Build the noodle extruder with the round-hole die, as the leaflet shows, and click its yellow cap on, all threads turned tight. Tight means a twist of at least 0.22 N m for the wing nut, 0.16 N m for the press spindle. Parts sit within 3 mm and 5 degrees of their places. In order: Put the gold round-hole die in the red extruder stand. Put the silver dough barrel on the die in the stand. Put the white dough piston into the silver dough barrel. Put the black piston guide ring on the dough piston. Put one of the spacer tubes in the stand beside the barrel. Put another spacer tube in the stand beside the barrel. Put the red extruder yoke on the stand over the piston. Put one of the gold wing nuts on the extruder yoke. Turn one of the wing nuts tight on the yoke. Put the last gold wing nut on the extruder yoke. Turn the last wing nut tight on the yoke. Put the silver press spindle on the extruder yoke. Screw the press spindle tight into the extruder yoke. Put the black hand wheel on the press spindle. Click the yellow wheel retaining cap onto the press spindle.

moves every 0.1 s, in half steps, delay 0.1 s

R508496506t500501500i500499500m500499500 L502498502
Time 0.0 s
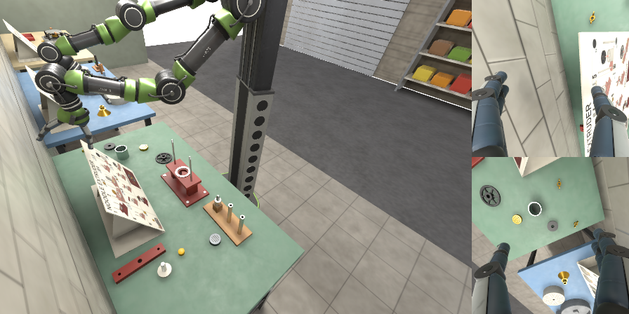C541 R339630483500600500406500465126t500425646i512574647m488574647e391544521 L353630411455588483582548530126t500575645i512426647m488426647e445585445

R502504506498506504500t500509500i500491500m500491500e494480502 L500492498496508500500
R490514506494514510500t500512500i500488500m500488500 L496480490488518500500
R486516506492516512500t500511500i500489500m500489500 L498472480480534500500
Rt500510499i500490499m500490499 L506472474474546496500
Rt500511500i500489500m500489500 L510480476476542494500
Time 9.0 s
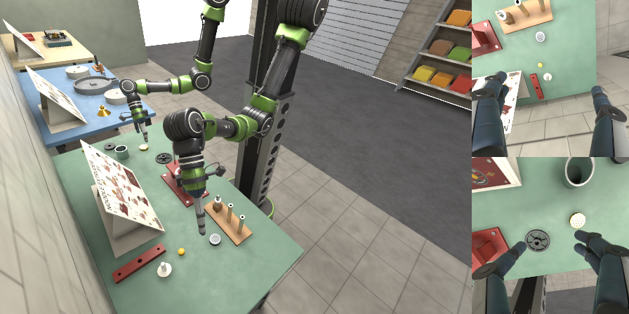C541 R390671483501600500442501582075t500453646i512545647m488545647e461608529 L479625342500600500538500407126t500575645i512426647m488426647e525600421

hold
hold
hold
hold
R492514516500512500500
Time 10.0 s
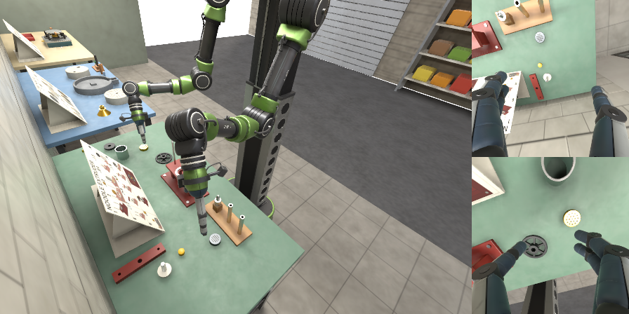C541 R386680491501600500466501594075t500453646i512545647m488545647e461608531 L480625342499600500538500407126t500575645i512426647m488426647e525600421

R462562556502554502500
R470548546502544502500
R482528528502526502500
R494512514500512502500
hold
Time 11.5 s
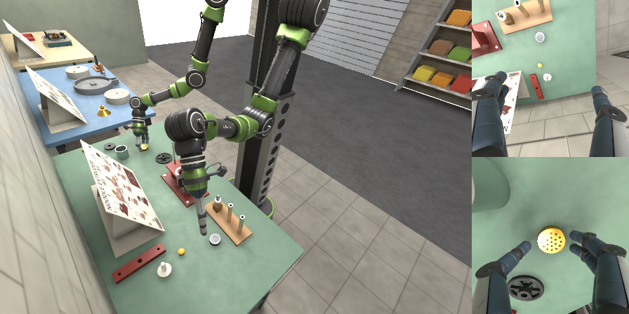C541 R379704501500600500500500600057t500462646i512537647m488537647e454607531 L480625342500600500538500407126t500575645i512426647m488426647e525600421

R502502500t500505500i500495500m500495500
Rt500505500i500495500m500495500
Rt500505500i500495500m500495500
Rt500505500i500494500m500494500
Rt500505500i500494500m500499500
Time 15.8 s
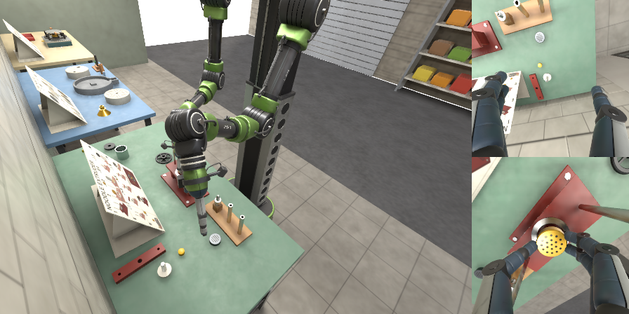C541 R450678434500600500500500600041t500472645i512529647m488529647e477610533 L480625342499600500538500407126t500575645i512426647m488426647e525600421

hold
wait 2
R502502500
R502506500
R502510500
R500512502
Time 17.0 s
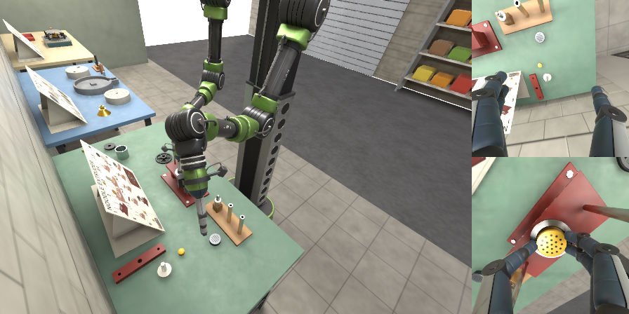C541 R450681434500600500500500600041t500472645i512529647m488529647e477610533 L480625342499600500538500407126t500575645i512426647m488426647e525600421

hold
hold
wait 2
Rt500512497i500488497m500489497
Rt500505499i500495499m500495499
Rt500499500i500501500m500501500
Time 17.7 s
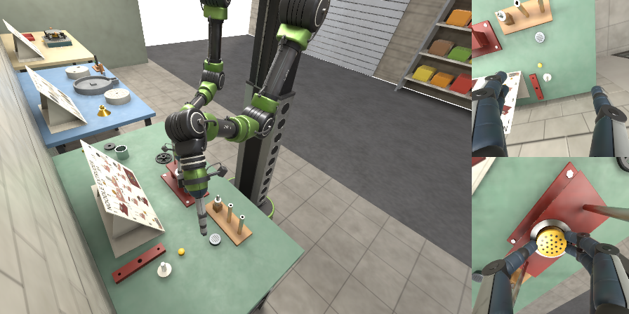C541 R450681434500600500500500600041t500471645i512529647m488529647e477610533 L480625342499600500538500407126t500575645i512426647m488426647e525600421

Rt500498500i500502500m500502500
Rt500497500i500503500m500503500
Rt500497500i500504500m500504500
Rt500490500i500510500m500510500
Rt500482500i500517500m500517500
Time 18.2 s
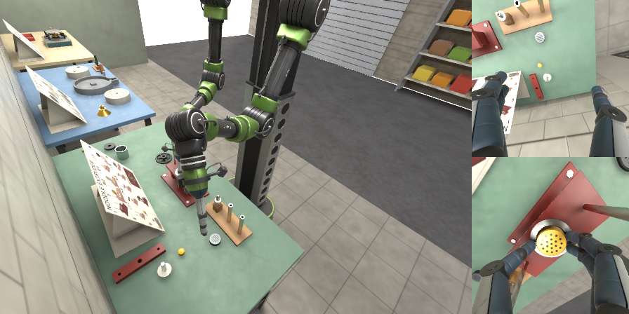C541 R450681434500600500500500600051t500466645i512534647m488535647e477610533 L480625342499600500538500407126t500575645i512426647m488426647e525600421

Rt500482500i500517500m500517500
hold
Rt500494500
Rm500502500
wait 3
R500498502
R500496502
R500480502
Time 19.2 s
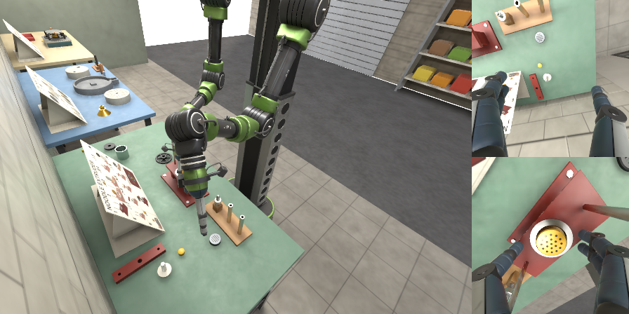C541 R450681434500600500500500600086t500448645i512551647m488551647e477610533 L480625342499600500538500407126t500575645i512426647m488426647e525600421

R500458504
R496430508
R492408514500502500500
R480400530500508500500
R466402550500514500500
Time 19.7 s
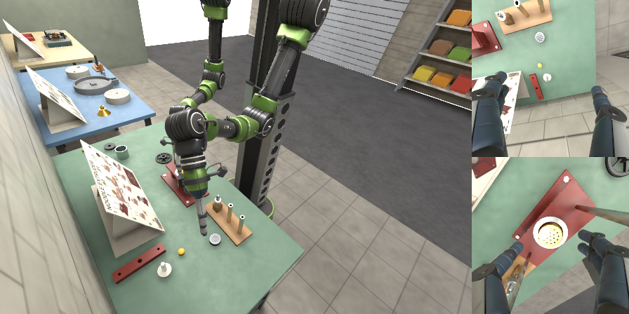C541 R449668435500600500500500600086t500448645i512551647m488551647e478610536 L480625342499600500538500407126t500575645i512426647m488426647e525600421

R448430572500516500500
R434462588502512500500
R428496596502508500500
R424516598502506500500
R422530598500506500500
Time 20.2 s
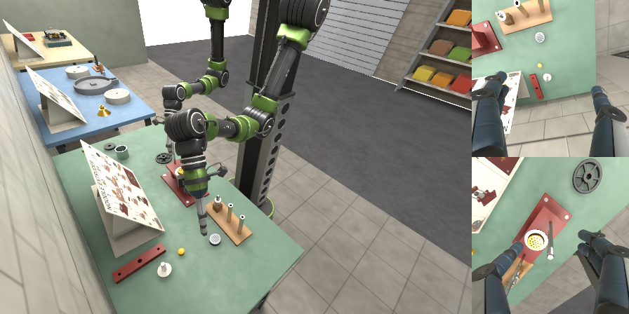C541 R436658452500600500509500600086t500448645i512551647m488551647e484609544 L480625342499600500538500407126t500575645i512426647m488426647e525600421

R418534594500508500500
R414536586500508502500
R406536578502508502500
R400536568502506502500
R392536558502506502500
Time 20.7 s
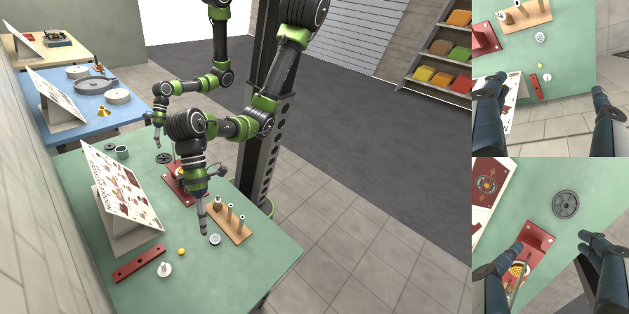C541 R417666471501600499515501599086t500448645i512551647m488551647e486609541 L480625342499600500538500407126t500575645i512426647m488426647e525600421

R388536548
R384536538500500502500
R380534525500494500500
R378534517500490500500
R378532509500488502500
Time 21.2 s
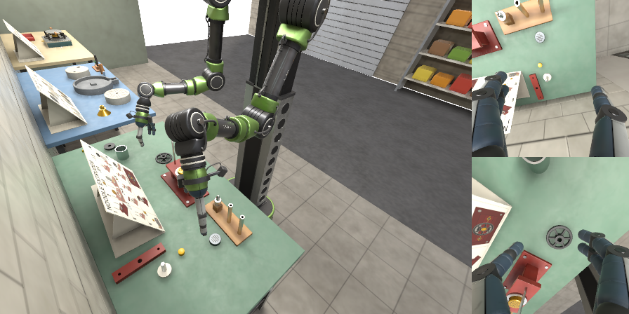C541 R391674479501600499515500599086t500448645i512551647m488551647e470610531 L480625342499600500538500407126t500575645i512426647m488426647e525600421

R378532505500486502500
R384530504500484502500
R390526502500484502500
R408522504500486502500
R426516502500488500500
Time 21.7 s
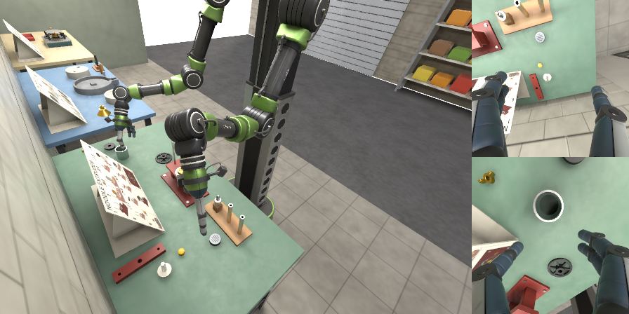C541 R365681480500600499504501600086t500448645i512551647m488551647e443603524 L480625342500600500538500407126t500575645i512426647m488426647e525600421

R454510502
R478502502500496502500
hold
R502498500
R502498500
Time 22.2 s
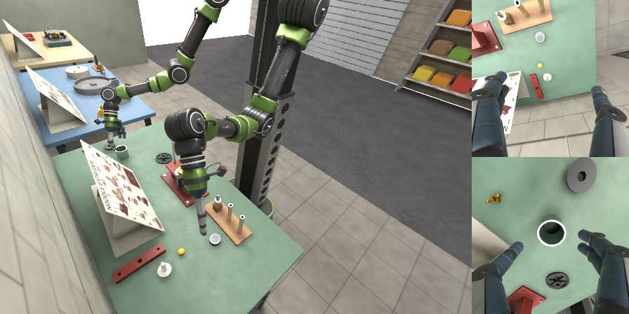C541 R357683480500600500499500600086t500448645i512551647m488551647e435599522 L480625342500600500538500407126t500575645i512426647m488426647e525601421

hold
R502500500t500503500i500498500m500498500
R502514502t500505500i500496500m500496500
R502532502t500505500
R502548502t500505500i500495500m500496500
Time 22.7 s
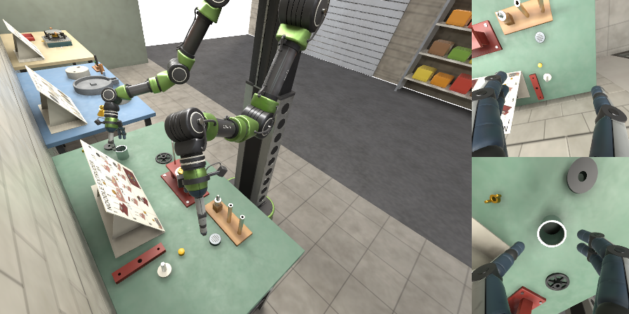C541 R357686480500600500499500600079t500452645i512548647m488548647e434598522 L480625342500600500538500407126t500575645i512426647m488426647e525601421

R502556502502500500500t500505500i500495500m500495500
R502552502t500505500i500495500
R502540500t500505500i500495500m500495500
R502524502t500505500i500495500m500495500
R504510502t500505500i500495500m500495500
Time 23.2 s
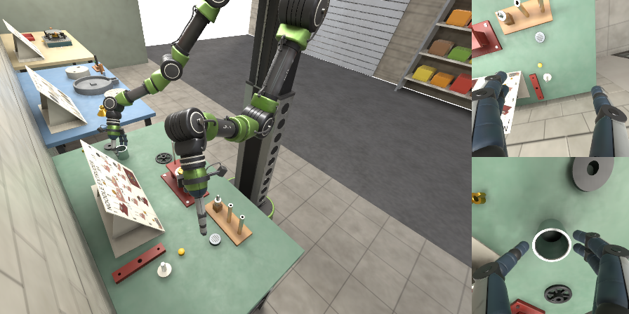C541 R357696480500600501499499600066t500459645i512541647m488542647e427593519 L480625342500600500538500407126t500575645i512426647m488426647e525601421

R504502502t500505500i500495500m500495500
Rt500505500i500495500m500495500
Rt500505500i500495500m500495500
Rt500505500i500495500m500495500
Rt500501500i500495500m500495500
Rt500507499i500494499m500494499
Rt500518495i500486497m500487497
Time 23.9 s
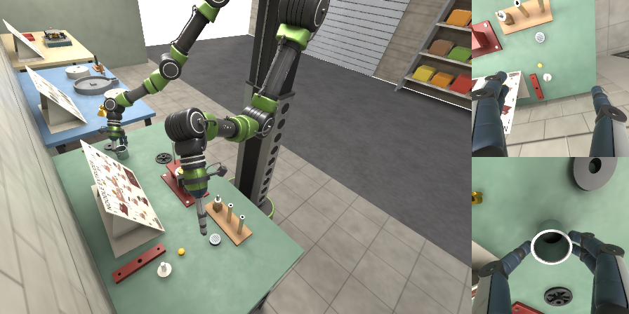C541 R357697480500600500499500600052t500466645i512534647m488535647e426593519 L480625342500600500538500407126t500575645i512426647m488426647e525601421

Rt500528491i500479495m500479495
Ri500479495
Rt500527492i500478495m500478495
Rt500527492
hold
R502494500
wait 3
R508474494
R518454482
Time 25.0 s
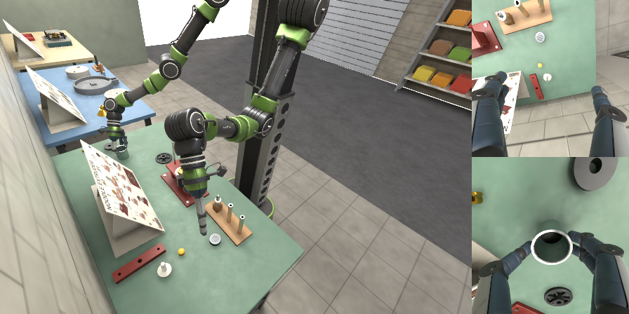C541 R357696480500600500499500600050t500467645i512534647m488535646e427594519 L480625342500600500538500407126t500575645i512426647m488426647e525601421

R536438460
R552430440
R564428422
R570430412
R572432408
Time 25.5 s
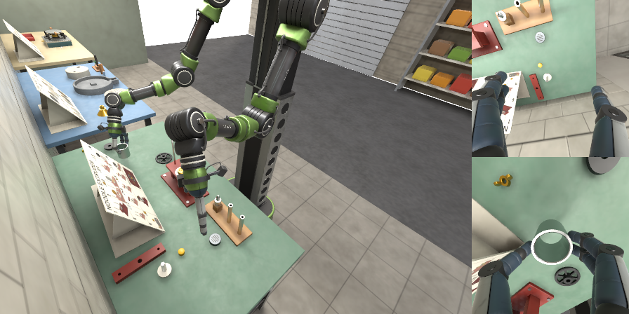C541 R368682467500600501499499600050t500467645i512534647m488535646e443602519 L480625342500600500538500407126t500575645i512426647m488426647e525601421

R574432408
R576432412
R582432418
R588432424
R592430432
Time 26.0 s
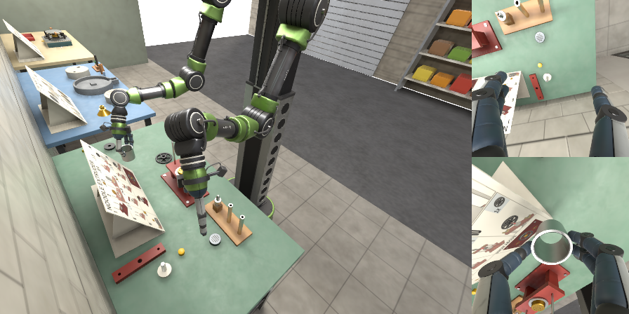C541 R385668448500600501499499600050t500467645i512534647m488535646e454605517 L480625342500600500538500407126t500575645i512426647m488426647e525601421

R598430440
R602430448
R606430460498502498500
R610430468
R614432480
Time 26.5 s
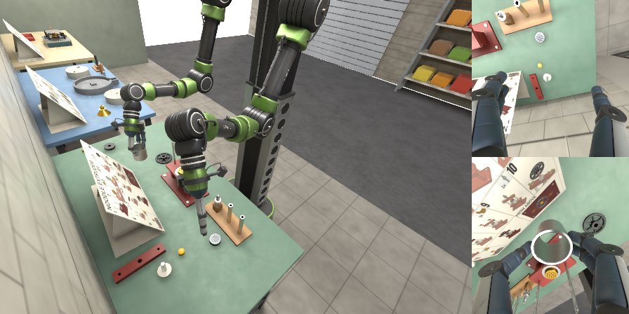C541 R407653436500600500500500600050t500467645i512534647m488535646e464608519 L480625342500600500538500407126t500575645i512426647m488426647e525601421

R616432486
R618434494
R618440498
R622460501
R620488501
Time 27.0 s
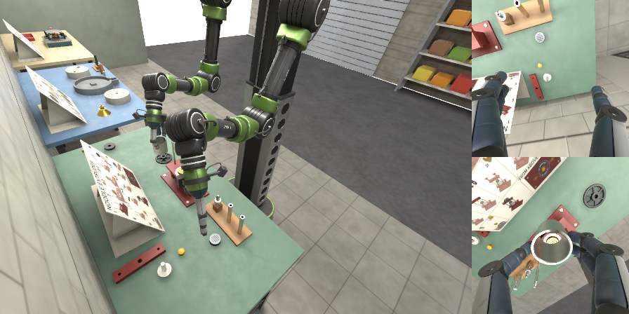C541 R433640434500600500500500600050t500467645i512534647m488535646e473609525 L480625342500600500538500407126t500575645i512426647m488426647e525600421

R602536500
R578576500
R548604502
R528608502
R514596504
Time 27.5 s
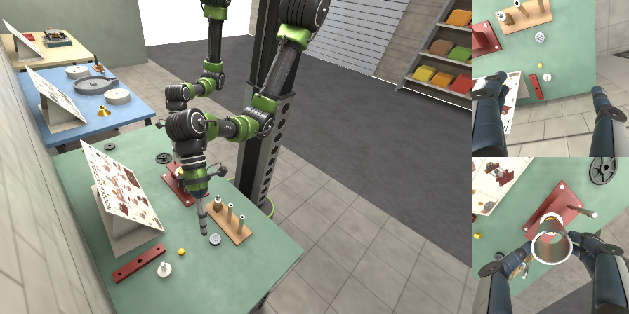C541 R449656434500600500500500600050t500467645i512534647m488535646e477610533 L480625342499600500538500407126t500575645i512426647m488426647e525600421

R506576502
R502546502
hold
hold
hold
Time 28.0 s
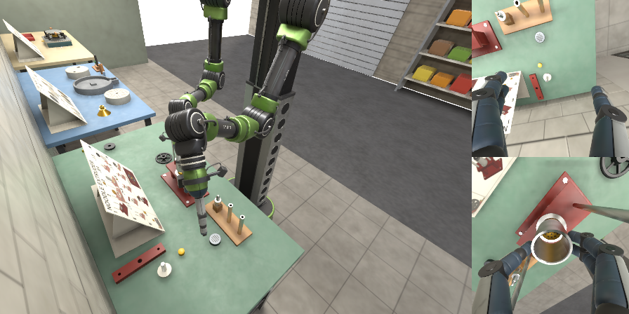C541 R450667434500600500500500600050t500467645i512534647m488535646e477610534 L480625342499600500538500407126t500575645i512426647m488426647e525600421

hold
hold
hold
R500498502
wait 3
R500498502
R500502502
R498506504500500502500
R500510504
R500510504
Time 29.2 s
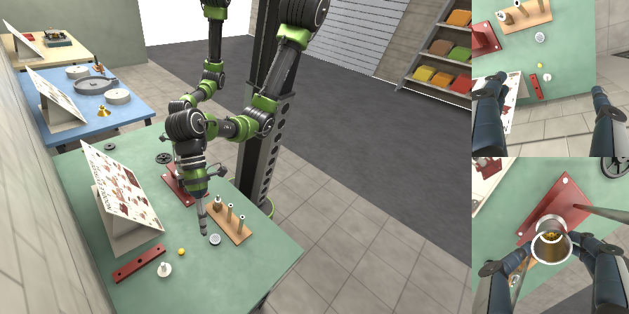C541 R449668434500600500500500600050t500467645i512534647m488535646e477610534 L480625342500600500538500407126t500575645i512426647m488426647e525600421

R500512502
R500510502
R500510502
R502510502
R502510502t500526492i500477494
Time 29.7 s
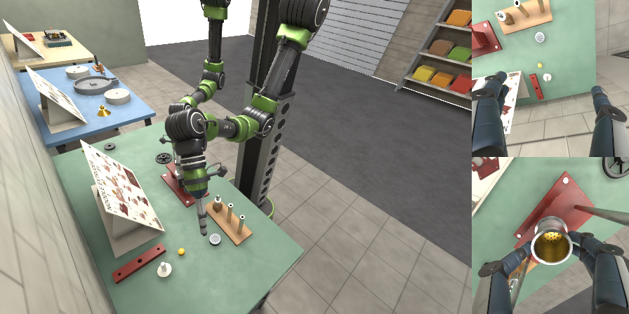C541 R449671434500600500500500600050t500467645i512534647m488535646e477610534 L480625342499600500538500407126t500575645i512426647m488426647e525600421

R502508502
R500502502
hold
hold
R500502502t500515497i500487498m500487498 Lt500492500i500508500m500508500
Rt500501500i500499500m500499500 Lt500488500i500512500m500512500
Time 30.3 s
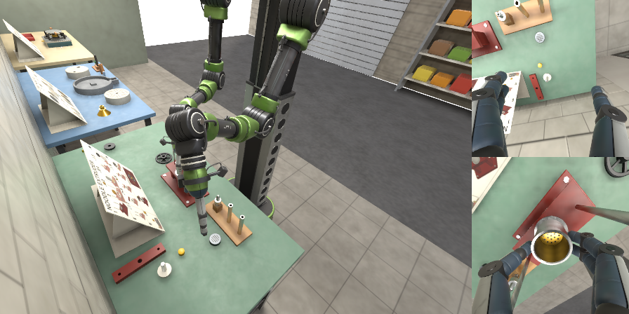C541 R450672434500600500500500600050t500467645i512534646m488535646e477610534 L480625342499600500538500407126t500575645i512426647m488426647e525600421

Rt500499500i500501500m500501500 Lt500488500i500512500m500512500
Rt500498500i500503500m500503500 Lt500489500i500511500m500511500
R500500502498500500500t500497500i500503500m500503500 Lt500489500i500511500m500511500
Rt500492500i500507500m500507500 Lt500489500i500511500m500511500
Rt500491500 Lt500489500i500511500m500511500
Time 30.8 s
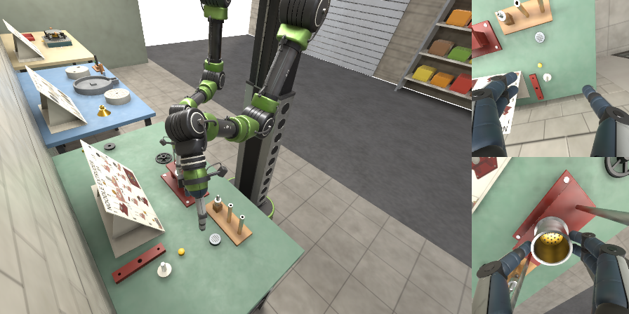C541 R449672434500600500500500600057t500464645i512537647m488538647e477610534 L480625342500600500538500407095t500557646i512445647m488445647e525600421

Rm500504500 Lt500489500i500511500m500511500
Rt500497500 Lt500489500i500511500m500511500
Lt500489500i500511500m500511500
Rt500500501 Lt500489500i500512500m500512500
Lt500488500i500512500m500512500
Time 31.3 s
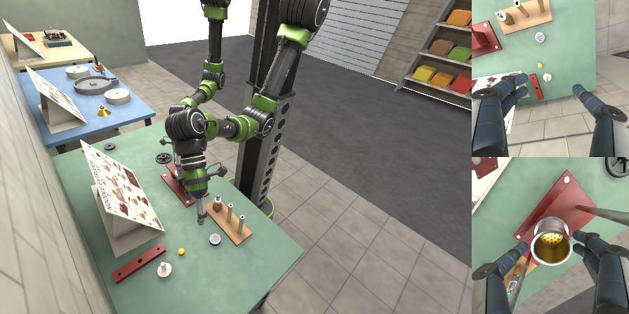C541 R449672434500600499500500600070t500456645i512543647m488543647e477610534 L480625342499600500538500407063t500541646i512460647m488460647e525600421

Lt500493499i500506499m500506499
Lt500498500i500502500m500502500
Lt500493498i500505499m500505499
Lt500483495i500513497m500513497
Lt500497500i500502500m500502500
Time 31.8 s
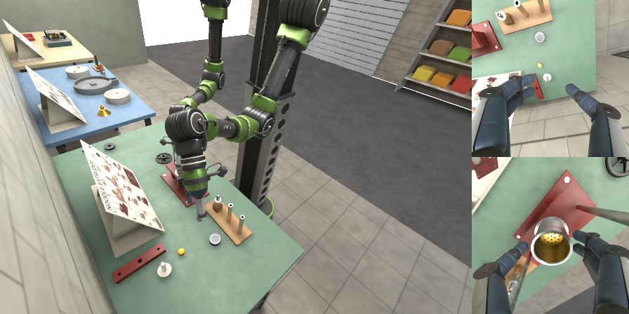C541 R449672434500600500500500600070t500456646i512543647m488543647e477610534 L480625342499600500538500407043t500530645i512470646m488470646e525600421

Lt500504502
R500488504 L496504500500504500500t500509503
R500464504 L484518496500512500500
R496440514500502500500 L468536492500522500500t500501500
R490420532500506500500 L454554486500532500500
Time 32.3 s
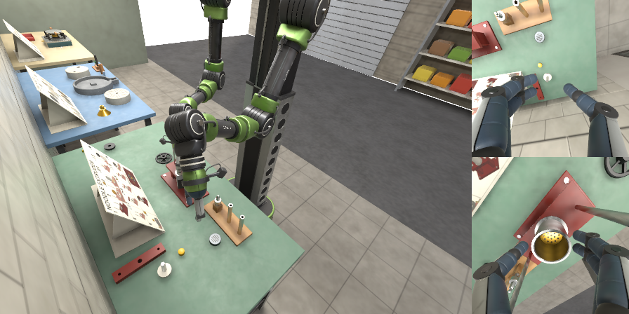C541 R449669434500600499500501600070t500456646i512543647m488543647e478610535 L479627341500600500534500406042t500530646i512471646m488471646e525600421

R480422554500498500500 L442568482498542500500
R472442574502474500500 L434576480498548500500
R468468584502450500500 L428582478498550500500
R466486584500434500500 L426584478500550502500
R466498582500428500500 L428582478500550502500
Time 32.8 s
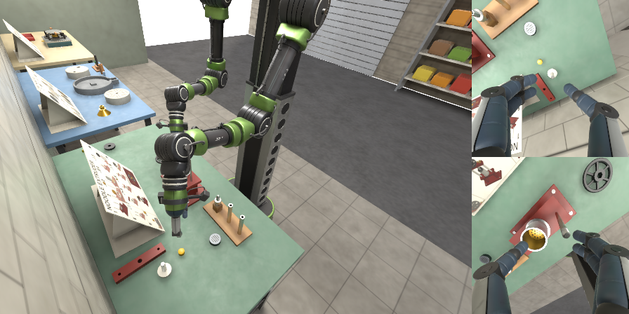C541 R444656448500600500483500599070t500456646i512543647m488543647e482610542 L465643336501600500502500400042t500530646i512471646m488471646e521598418

R466506582500428500500 L434578478498548502500
R468508582500426500500 L442568480498542502500
R468510584500426500500 L454554486498534502500
R466510588502426500500 L468538492498524502500
R466512590502426502500 L482520496498514502500
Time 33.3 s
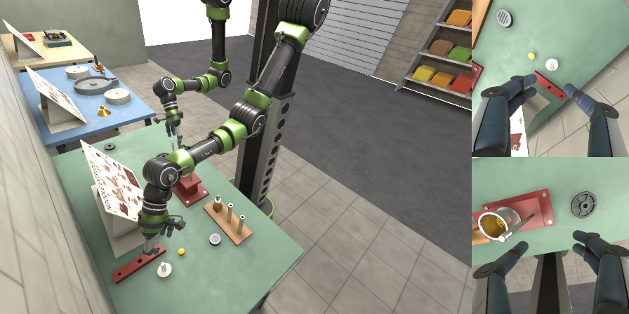C541 R436658466500600499434501575070t500456646i512543647m488543647e485609542 L452659332501600500470501405042t500530646i512471646m488471646e514592412

R450514582498430508500
R424518564490438524500
R400520552486446536500
R392522552490448544500
R398522562498446546500
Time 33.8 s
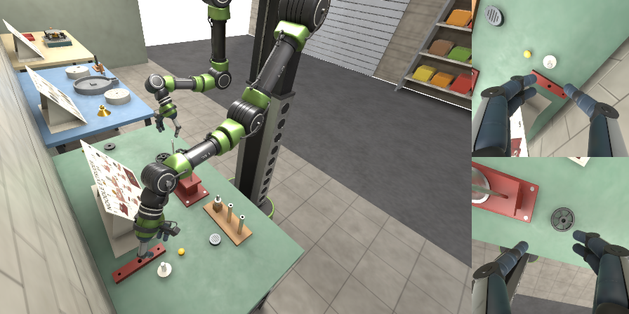C541 R421661480487599489407492536070t500456646i512543647m488543647e484610539 L450661331500600500466500406042t500530646i512471646m488471646e514592411

R410520572506442546500
R424516580514440542500
R438514586522438536500
R452512594528438530500
R468512600532436522500
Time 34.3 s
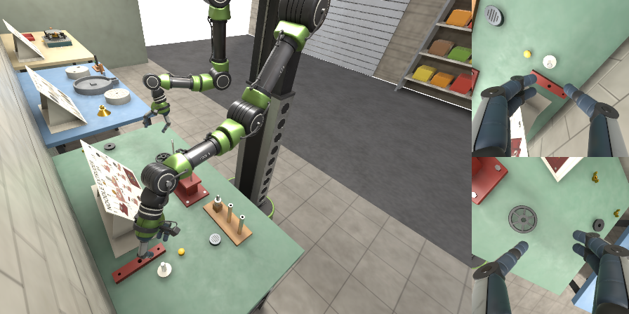C541 R402665496465592483408463491070t500456646i512543647m488543647e486610538 L450661331500600500466500406042t500530646i512471646m488471646e514592411

R482512606536436512500
R498510612538436504500
R514508618538438494500
R531506624538442484500
R545506624534446476500
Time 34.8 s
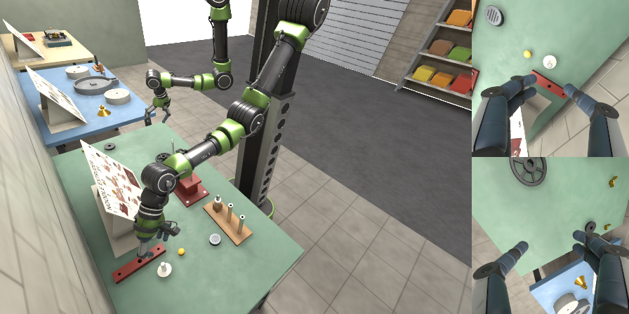C541 R401667520468594488426467441070t500456646i512543647m488543647e490609538 L450661331500600500466500406042t500530646i512471646m488471646e514592411

R560504618530452470500
R572502612524458466500
R578500606518462464500
R568502606512458468500
R542508610510446480500
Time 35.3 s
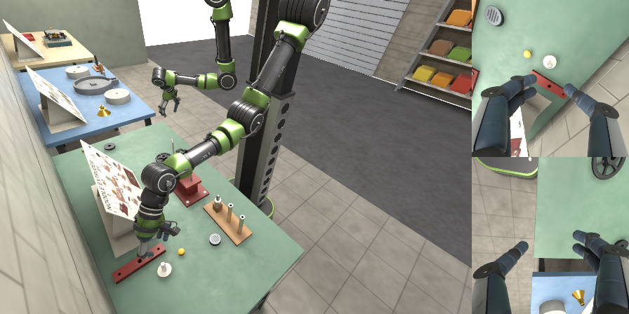C541 R415668544493600497447494415070t500456646i512543647m488543647e497608535 L450661331500600500466500406042t500530646i512471646m488471646e514592411

R516510612506436492500
R502512610506432498500
R496510598504436502500
R496508580506446502500
R498506558504460502500
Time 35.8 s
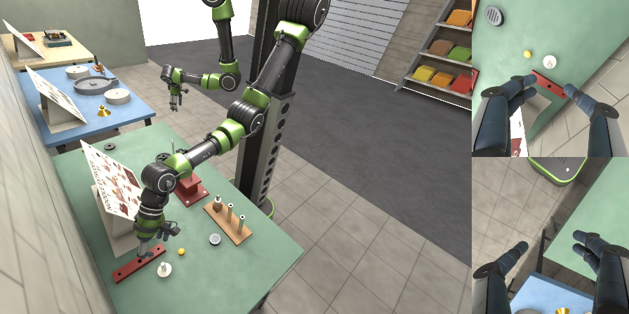C541 R419671567501600497490498401070t500456646i512543647m488543647e500607528 L450661331500600500466500406042t500530646i512471646m488471646e514592411

R498502532504478502500
hold
R500500506
hold
hold
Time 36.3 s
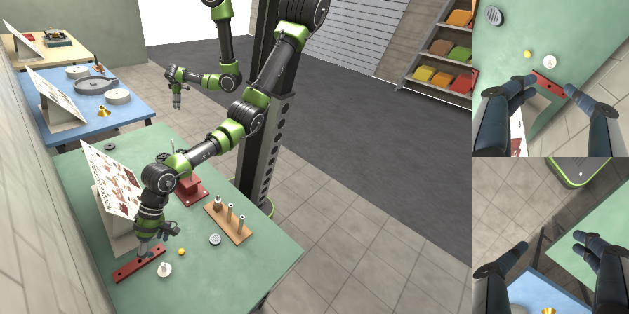C541 R418671572500600499503499400070t500456646i512543647m488543647e500607527 L450661331500600500466500406042t500530646i512471646m488471646e514592411

R500502502 L502502502
R500514500e500514500 L502512502e498512498
R500532500e500532500 L502530502e498530498
R502550500e500546500 L502548502e498544498
R502560502e500550500 L502560502e496548496
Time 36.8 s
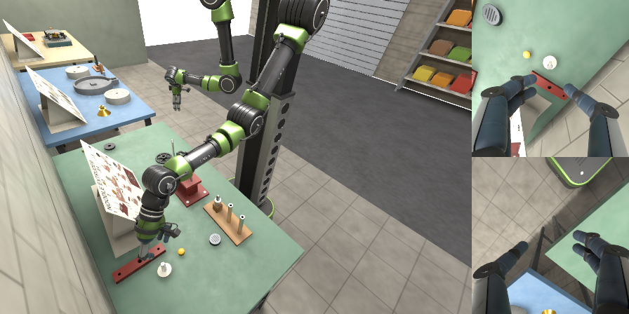C541 R418676572500600500503500400070t500456646i512543647m488543647e500611527 L451666331500600500466500406042t500530646i512471646m488471646e514596411

R502556502e500550500 L500556500e498548496
R500554502e500552500 L500552500e498548496
R500550502e500552500 L502548502e498550498
R502548502e500550500 L502546502e500550498
R502538502e502550500 L502538502e500550500
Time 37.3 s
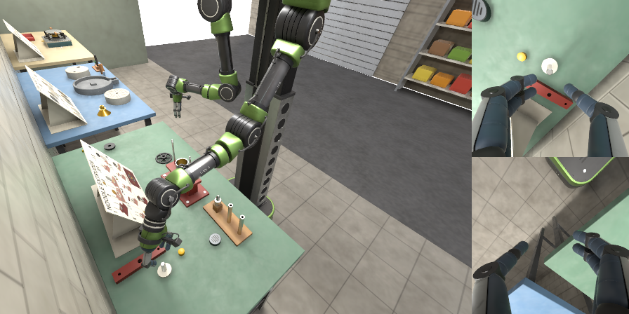C541 R418688572500600500503500400070t500456646i512543647m488543647e500622527 L450678331500600500466500406042t500530646i512471646m488471646e514607411

R502522500e502536500 Le500536500
hold
hold
hold
L502520502t500496500i500503500m500503500
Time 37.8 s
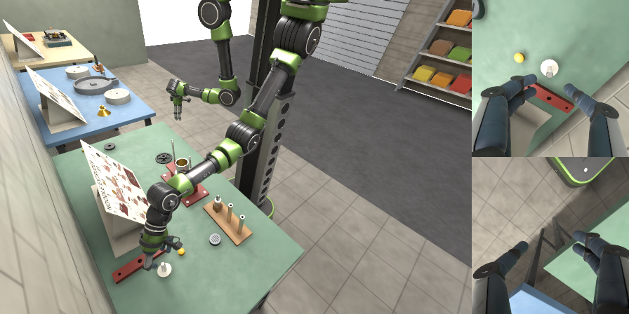C541 R418691572500600500503500400070t500456646i512543647m488543647e500627527 L450680331500600500466500406042t500530646i512471646m488471646e514612411

L502540502t500495500i500505500m500505500
L502558502t500495500
L500560500t500495500i500505500m500505500
L500552500t500495500i500505500m500505500
L500540502t500495500i500505500m500505500
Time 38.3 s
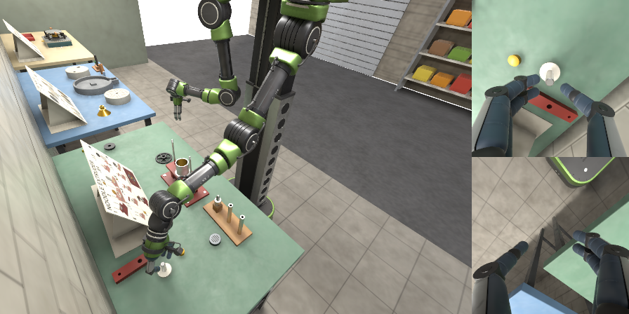C541 R418691572500600500503500400070t500456646i512543647m488543647e500627527 L450692331500600500466500406029t500523646i512477646m488477646e512609409

L502524502t500495500i500505500m500505500
L502508502t500495500i500505500m500505500
Lt500495500i500505500m500505500
Lt500495500i500505500m500505500
L502498502502500500500t500495500i500505500m500505500
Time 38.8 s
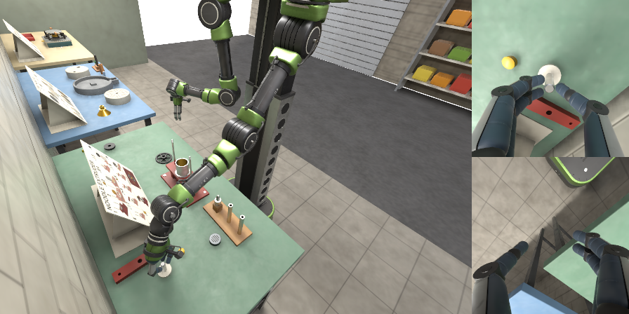C541 R418691572500600500503500400070t500456646i512543647m488543647e500627527 L450695331500600500466500406014t500516646i512484646m488484646e511608408

Lt500495500i500505500m500505500
Lt500495500i500505500m500505500
Lt500499500i500505500m500505500
Lt500497499i500501500m500501500
L502500502t500494497i500503498m500503498
Lt500492496i500504497m500504497
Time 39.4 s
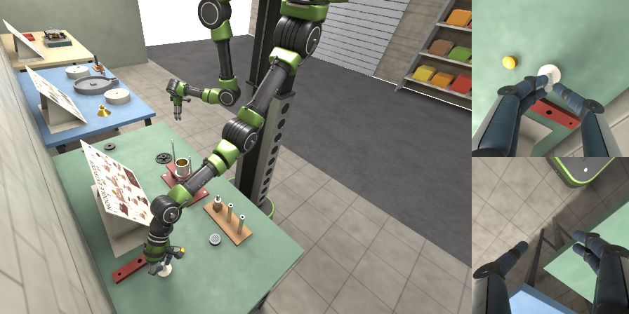C541 R418691572500600500503500400070t500456646i512543647m488543647e500627527 L450694331500600501466501406007t500513646i512488647m488488647e511608407

L500496502
L500476506i500505498m500505498
L498454516498504500500t500494498
L494436540498506500500m500506498
L486428566500508502500
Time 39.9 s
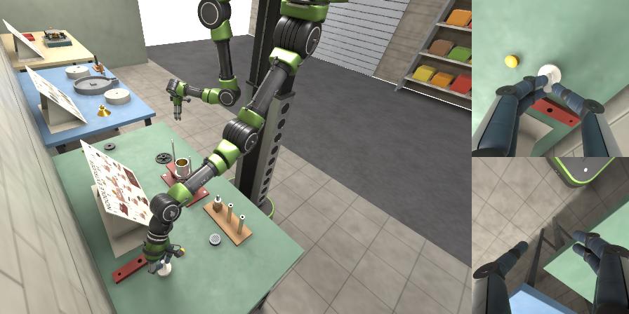C541 R418691572500600500503500400070t500456646i512543647m488543647e500627527 L450690333500600500465500406006t500511645i512488646m488488646e513612412

L480430590500510500500
L476436604500510500500
L474444612500510500500
L474450616502510500500
L476452618502512500500
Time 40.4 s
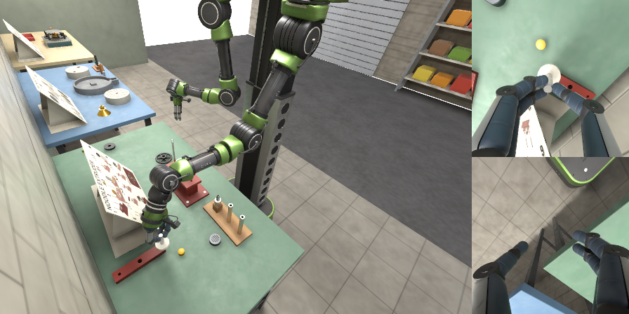C541 R418691572500600500503500400070t500456646i512543647m488543647e500627527 L445676353500600499459499409006t500511645i512488646m488488646e519620426

L480452618502512500500
L485452620502512500500
L489452620502510500500
L495452622500510498500
L501450620500510498500
